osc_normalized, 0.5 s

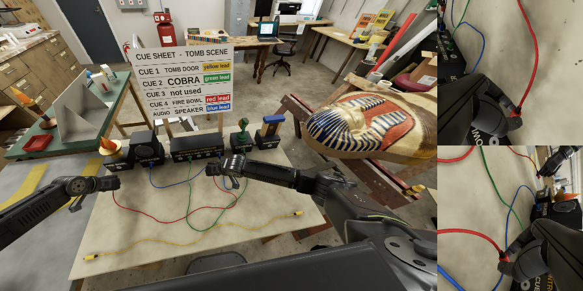R 494 -40 50, 47 -8 -88, 9 100 -4, 2, tips 14 29 104, 13 50 106, 6 38 53, -9 36 47, -18 35 43. L 492 424 45, 42 41 -81, -18 91 36, 2, tips 13 -28 104, 13 -49 106, 6 -37 53, -9 -36 47, -18 -35 43. Base. Camera 130 -10 682, 64 -10 -76, -15 -99 0

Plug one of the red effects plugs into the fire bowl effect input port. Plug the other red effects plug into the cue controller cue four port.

[0.153, 0.027, -0.050, -0.010, 0.006, 0.094, 0.99, -0.012, -0.013, 0.001, -0.008, 0.014, 0.007, 0.000, 0.000, 0.000, 0.000, 0.000, 0.000, 0.000, 0.000, 0.000, 0.121, 0.002, -0.026, 0.026, 0.030, -0.133, 1.00, 0.000, 0.055, 0.019, -0.010, -0.054, 0.024, 0.000, -0.006, -0.006, 0.000, 0.000, 0.000, 0.000, 0.000, 0.000, 0.000, 0.000, 0.000]
